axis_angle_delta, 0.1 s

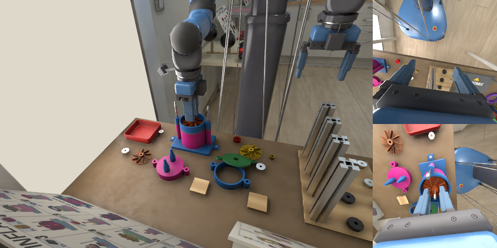R 368 -167 123, 0 0 -100, -100 1 0, 25. L 213 171 215, 0 0 -100, 0 100 0, 94. Base. Camera 830 22 462, -73 -33 -60, -36 93 -8

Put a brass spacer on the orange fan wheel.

right position: 0.0 0.1 2.9; rotation: -0.23 0.97 0.02 0.1; gripper: 2.8
left position: 0.0 0.0 0.0
base: 0.0 0.0 0.0
